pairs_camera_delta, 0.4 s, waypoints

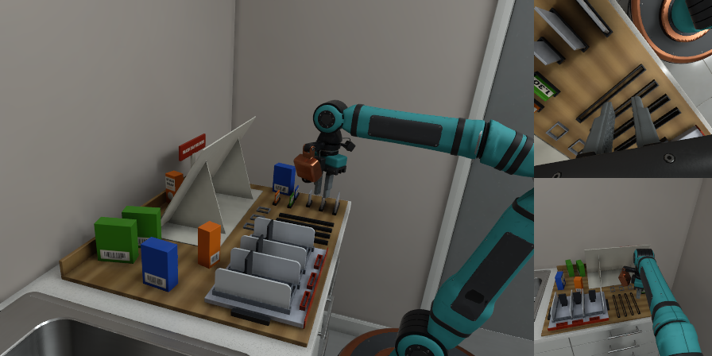R 162 41 1146, -7 93 35, 70 29 -65, 22. Base. Camera 554, 6 -93 -36

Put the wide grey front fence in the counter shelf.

position x=+69 y=-5 z=+108 rotation rx=+2.3 ry=-25.8 rz=-9.8 | base forward=+0 left=+0 turn_left=+0.0
